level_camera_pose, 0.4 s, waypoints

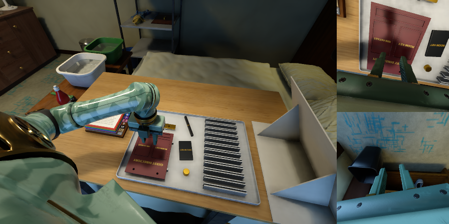R 313 906 -396, 38 91 -18, 4 18 98, 30. L -69 482 322, 0 100 0, 98 0 -19, 32. Base. Head 39 46. Camera 1361, 0 72 70, 100 0 0
R578726151538591482504518598030 L483620330500600500598500481032 B500500500 E500500

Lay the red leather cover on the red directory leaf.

L483636331500600499598500481032 E499500
